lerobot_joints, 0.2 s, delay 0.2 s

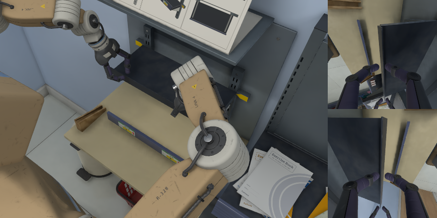R joints 118 17 -113 77 -55 22 -24, 536 -108 1053, 28 32 -91, -96 0 -29, 11, tips 0 -15 143, 0 13 143. L joints 118 19 -114 79 -55 22 -25, 536 126 1051, 28 -32 -91, 96 0 29, 12, tips 0 14 143, 0 -15 143. Torso joints 504. Camera 3 -418 1811, 51 36 -78, 59 -80 2
{"right_j1.pos": 117.9, "right_j2.pos": 16.6, "right_j3.pos": -112.6, "right_j4.pos": 77.3, "right_j5.pos": -55.2, "right_j6.pos": 21.5, "right_j7.pos": -23.9, "right_grip.pos": 9, "right_thumb_x.pos": 0.0, "right_thumb_y.pos": -15.1, "right_thumb_z.pos": 142.8, "right_index_x.pos": 0.0, "right_index_y.pos": 13.0, "right_index_z.pos": 143.0, "left_j1.pos": 118.3, "left_j2.pos": 19.1, "left_j3.pos": -113.7, "left_j4.pos": 78.7, "left_j5.pos": -54.7, "left_j6.pos": 21.8, "left_j7.pos": -24.8, "left_grip.pos": 10, "left_thumb_x.pos": 0.0, "left_thumb_y.pos": 14.1, "left_thumb_z.pos": 143.3, "left_index_x.pos": 0.0, "left_index_y.pos": -14.9, "left_index_z.pos": 143.3, "t1.pos": 503.9}

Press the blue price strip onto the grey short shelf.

{"right_j1.pos": 117.1, "right_j2.pos": 30.3, "right_j3.pos": -108.2, "right_j4.pos": 98.1, "right_j5.pos": -54.9, "right_j6.pos": 17.6, "right_j7.pos": -17.5, "right_grip.pos": 25, "right_thumb_x.pos": 0.0, "right_thumb_y.pos": -24.2, "right_thumb_z.pos": 145.5, "right_index_x.pos": 0.0, "right_index_y.pos": 23.7, "right_index_z.pos": 145.7, "left_j1.pos": 117.7, "left_j2.pos": 31.5, "left_j3.pos": -109.4, "left_j4.pos": 98.3, "left_j5.pos": -54.1, "left_j6.pos": 18.2, "left_j7.pos": -18.1, "left_grip.pos": 25, "left_thumb_x.pos": 0.0, "left_thumb_y.pos": 24.1, "left_thumb_z.pos": 145.8, "left_index_x.pos": 0.0, "left_index_y.pos": -23.6, "left_index_z.pos": 145.9, "t1.pos": 503.6}
